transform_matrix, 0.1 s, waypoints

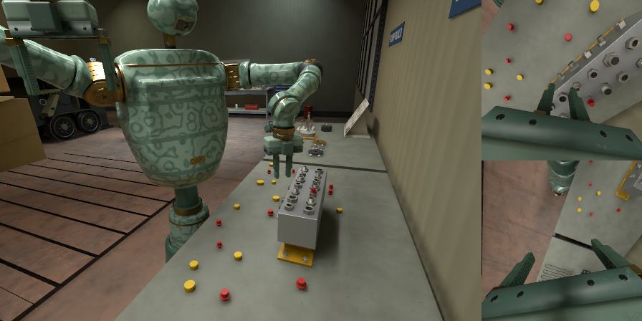R 382 -332 1383, 0 0 -100, 42 91 0, 110. L 401 164 1083, 0 -1 -100, 43 90 -1, 28. Base. Camera 901 -367 1395, -76 56 -34, 60 80 -4
right matrix: -0.907 0.422 0.002 0.382 0.422 0.907 0.001 -0.332 -0.001 0.001 -1.000 1.383; gripper: 0.110
left matrix: -0.901 0.434 0.002 0.401 0.434 0.901 -0.008 0.164 -0.006 -0.006 -1.000 1.083; gripper: 0.028
base: 0.000 0.000 0.000

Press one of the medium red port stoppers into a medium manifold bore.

right matrix: -0.907 0.421 0.000 0.382 0.421 0.907 0.005 -0.332 0.002 0.005 -1.000 1.382
left matrix: -0.874 0.487 -0.008 0.381 0.487 0.874 -0.012 0.145 0.001 -0.014 -1.000 1.083
